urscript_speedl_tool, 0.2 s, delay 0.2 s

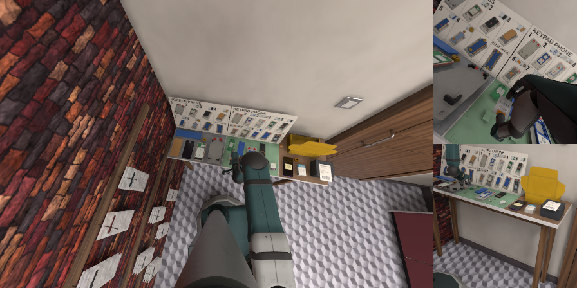R 111 1026 295, -13 95 29, 17 -27 95, 24, tips 17 20 107, 16 73 108, 6 44 65. Base. Head 85 69. Camera 1077, 0 93 36, 100 0 0

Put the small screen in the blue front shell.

speedl(in_tool([0.000, 0.000, 0.000, 0.00, 0.00, 0.00]), a=5)
rq_move(231)
set_thumb([0.000, 0.000, 0.000])
set_index([0.000, 0.000, 0.000])
set_middle([0.000, 0.000, 0.000])
set_base([0.269, 0.000, 0.01])
set_head([0.00, 0.00])
